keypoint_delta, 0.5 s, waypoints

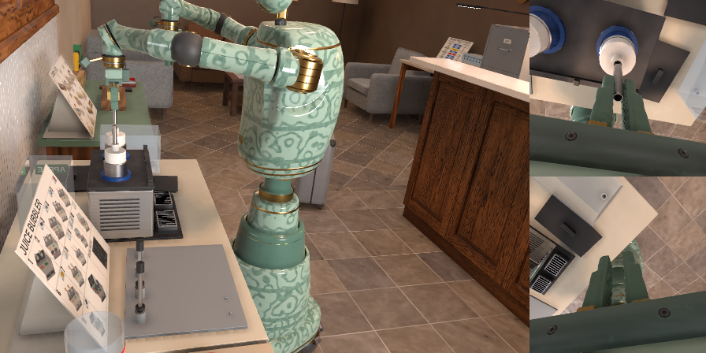R -334 331 1846, 0 100 0, 34 0 94, 14. L -426 407 1443, 0 100 1, -27 -1 96, 11. Base. Camera 762, 4 38 92, 99 -10 0

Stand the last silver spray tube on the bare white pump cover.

R500500500 L500522501502500490497500509 B500500500
